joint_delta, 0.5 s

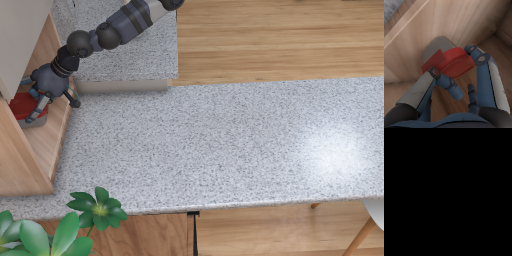R joints 72 34 45 16 -35 3, 128 -634 131, 0 -71 -70, 1 -70 71, 48, tips 0 22 97, 54 0 154, 0 86 147, -54 -1 154. Torso joints 546. Base. Camera 936 -353 842, -64 15 -75, 23 97 0

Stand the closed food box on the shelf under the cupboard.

R500501497500502501492t500508489i483501499m500500500r517501499 B500500500
